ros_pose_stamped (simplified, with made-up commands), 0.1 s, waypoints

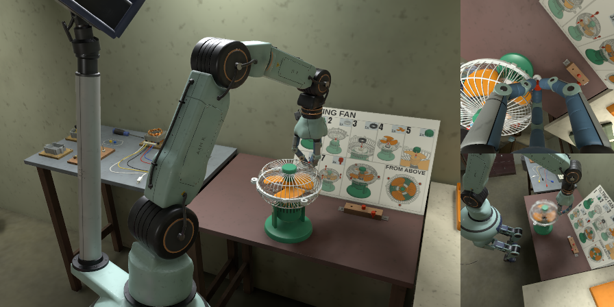R 489 -55 189, 0 0 -100, 46 -89 0, 7, tips 0 -10 146, 10 6 146, -11 6 146. Base. Camera -505 -633 797, 66 60 -45, 65 -76 -5
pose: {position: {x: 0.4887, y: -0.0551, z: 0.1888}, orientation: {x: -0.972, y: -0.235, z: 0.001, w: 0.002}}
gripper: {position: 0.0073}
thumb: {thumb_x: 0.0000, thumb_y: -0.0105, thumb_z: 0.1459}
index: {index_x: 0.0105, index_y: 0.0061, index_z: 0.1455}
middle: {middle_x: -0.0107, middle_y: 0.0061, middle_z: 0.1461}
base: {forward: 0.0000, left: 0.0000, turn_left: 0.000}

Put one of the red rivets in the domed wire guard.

pose: {position: {x: 0.4887, y: -0.0551, z: 0.1808}, orientation: {x: -0.972, y: -0.235, z: 0.002, w: 0.002}}
gripper: {position: 0.0000}
thumb: {thumb_x: 0.0000, thumb_y: 0.0026, thumb_z: 0.1388}
index: {index_x: -0.0055, index_y: -0.0030, index_z: 0.1355}
middle: {middle_x: 0.0065, middle_y: -0.0041, middle_z: 0.1359}
base: {forward: 0.0002, left: 0.0001, turn_left: 0.000}
